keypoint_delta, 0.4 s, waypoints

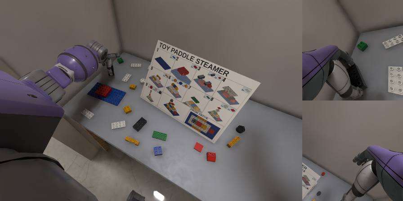R 381 14 204, 0 100 0, 50 0 87, 96, tips 15 -12 123, 21 106 124, 4 106 125, -13 107 122. L -235 556 608, 1 100 -1, 23 -1 -97, 57, tips 16 -12 125, 24 -84 125, 6 -84 125, -10 -42 56. Base. Head 30 55. Camera 613, 0 82 57, 100 0 0

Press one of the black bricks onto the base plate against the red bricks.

R499500500 L455473454484493493533503466t503463491i499519497m499520495r500500500 B500500500
